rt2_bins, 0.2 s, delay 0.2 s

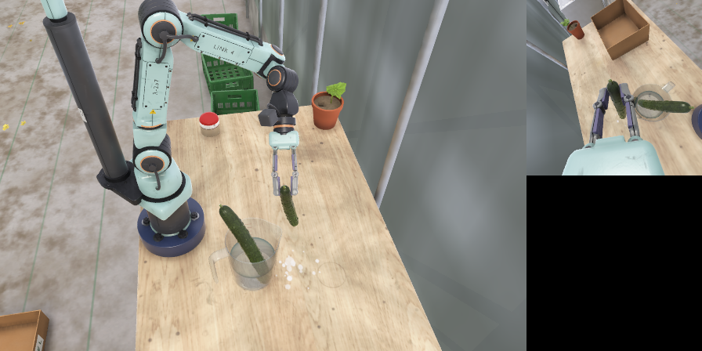R 57 -300 322, -61 -47 -64, -53 84 -11, 19. Camera -386 -562 920, 55 39 -74, 58 -82 0

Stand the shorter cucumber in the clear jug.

0 117 127 126 146 146 133 217
